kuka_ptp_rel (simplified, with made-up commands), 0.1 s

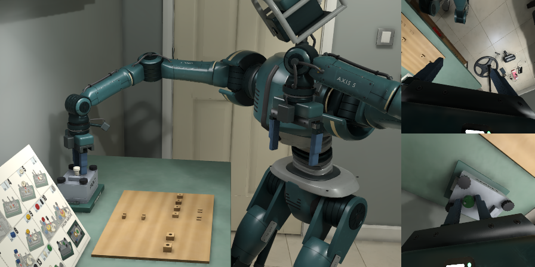R joints 96 53 -116 68 101 -72 10, 536 -426 97, 1 -1 -100, -4 100 -1, 34. L joints 109 67 -80 130 115 -106 68, 308 249 314, 0 0 -100, 0 100 0, 110. Torso joints 366. Base. Camera 1094 943 671, -58 -76 -30, -80 59 3

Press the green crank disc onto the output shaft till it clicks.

R: PTP_REL {A1 0.71, A2 0.27, A3 0.21, A4 0.41, A5 -0.10, A6 -0.81, A7 0.15}
R: GRIP(40.1)
